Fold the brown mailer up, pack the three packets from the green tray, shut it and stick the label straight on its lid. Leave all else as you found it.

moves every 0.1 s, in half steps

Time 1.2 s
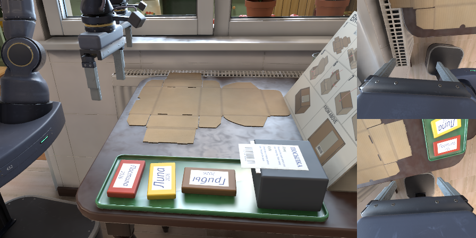C528 R458563409500600500473500404110e388486378 L448572518500600500473500404110e377481506

R498498500 L498498500
E494490
E481466
E465438
E455421
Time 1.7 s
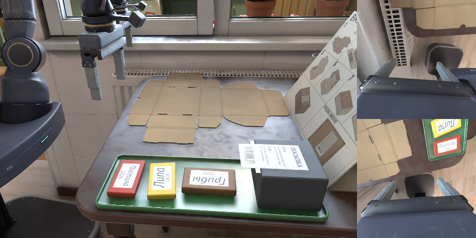C528 R458563409500600500473500404110e388486378 L448572519500600500473500404110e377481506

E458426
L498498498
hold
hold
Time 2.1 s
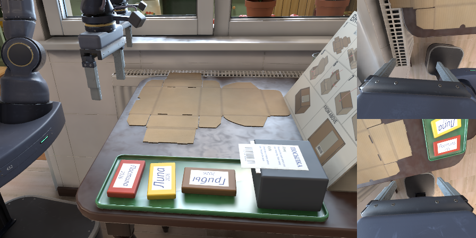C528 R458563409500600500473500404110e388486378 L448572518500600500473500404110e377481506

hold
hold
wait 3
L498498496 B502500503
L496498494500502500500 B505499507
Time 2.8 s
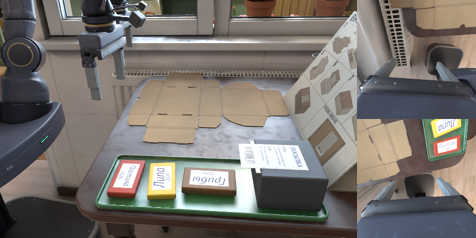C528 R458563409500600500473500404110e388486378 L447572519500600500474500404110e377481506

L495498490500506500500 B508498511
L495500488500508500500 B511498514
L495498486500508500500 B513498516
R498500498 L495498486500506500500 B514498518
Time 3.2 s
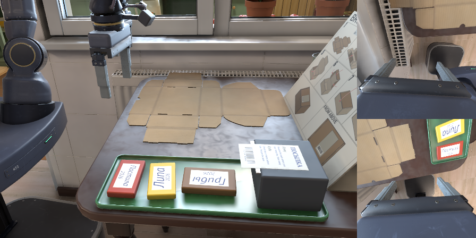C528 R463563411500600500477500403110e394486377 L448572518500600500473500404110e378481505

L493498484500508500500 B515497520
L494498486500508500500 B515497520
L494498486500508498500 B514497520
L494498486500506498500 B513498518
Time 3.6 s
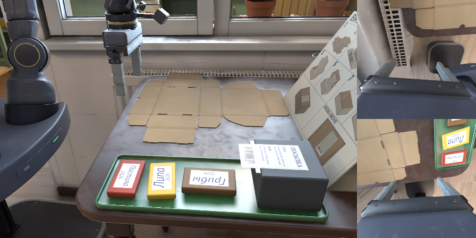C528 R469563415500600500483500402110e403486377 L448572518500600500473500404110e378481503

L494498488500506500500 B511498515
L496498492 B509499511
L496498494500502500500 B506499508
hold
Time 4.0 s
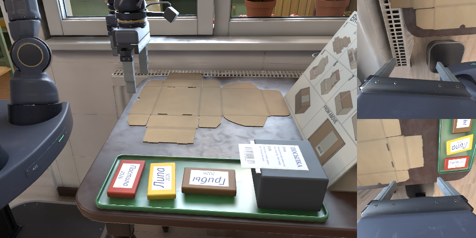C528 R474563418500600500486500401110e408486378 L448572518500600500474500404110e378481503

hold
hold
hold
L500500500
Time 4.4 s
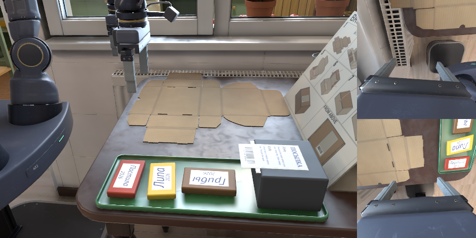C528 R474563418500600500486500401110e409486378 L448572518500600500474500404110e378481502

hold
hold
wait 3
Re498510500 L498496498e496512498
R498496498e496518500 Le492520498
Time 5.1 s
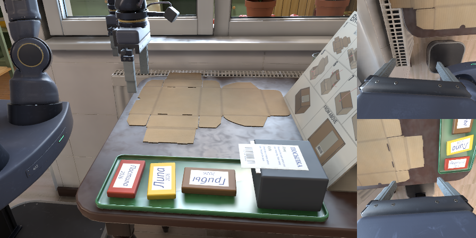C528 R474563418500600500486500401110e408487378 L448572518500600500474500404110e378482502

Re494524498 Le490528497
Re496526498 Le490528497
R498498500e496532500 Le488534497
Re494534500 Le488538497
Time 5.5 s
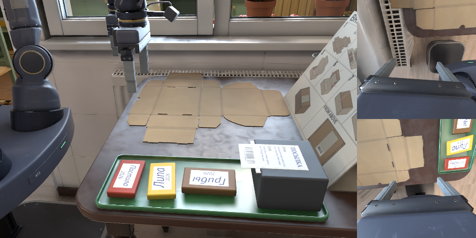C528 R474563418500600500486500401110e407492377 L448572518500600500474500404110e375488502

Re494538500 Le488542497
Re496540500 Le490544497
Re498542502 Le492544498
Re498542502 Le492544498
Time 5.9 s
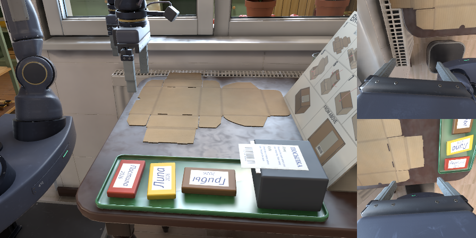C528 R474562418500600500486500401110e406500377 L448572518500600500474500404110e373497501

Re498542504 L498498500e494544498
Re500544504 Le494546500
Re502544504 Le496544500
Re502544506 Le498544500
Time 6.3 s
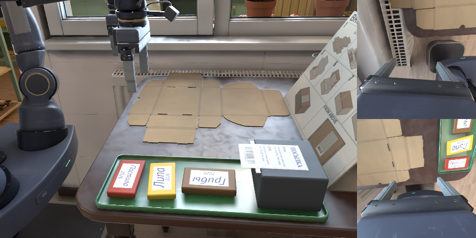C528 R474562418500600500486500401110e406509378 L448572518500600500474500404110e372506501

R498500498e502544506 Le498544500
Re502540506 Le500538500
Re504532506 L498500498e500532500
Re504526504 Le502524500
